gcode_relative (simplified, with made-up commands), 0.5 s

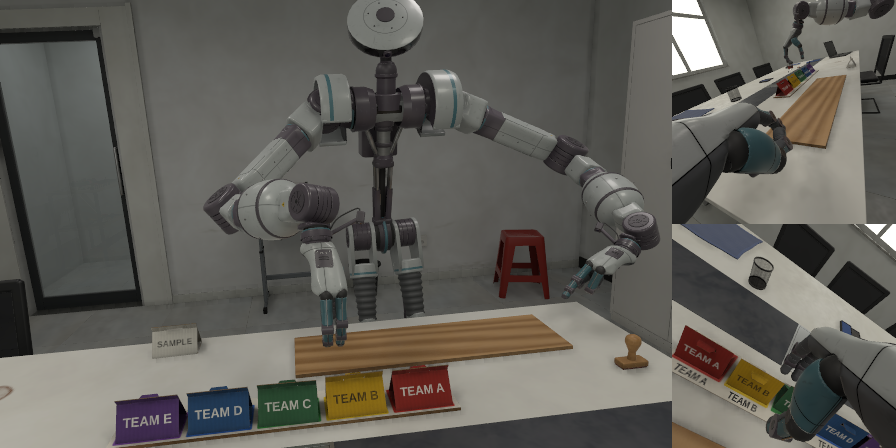R 709 -316 171, -18 1 -98, 98 -7 -18, 68, tips 21 14 153, 30 102 155, 5 102 155. L 502 411 66, -14 -39 -91, -58 78 -24, 0, tips 44 -96 117, 40 -136 150, 7 -50 80. Base. Camera 1549 -427 564, -97 15 -21, 16 99 -6

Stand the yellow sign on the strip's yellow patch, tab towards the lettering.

T1 G91 G1 X-87.8 Y5.1 Z24.3 A0.0 B0.0 C0.0 S69.6
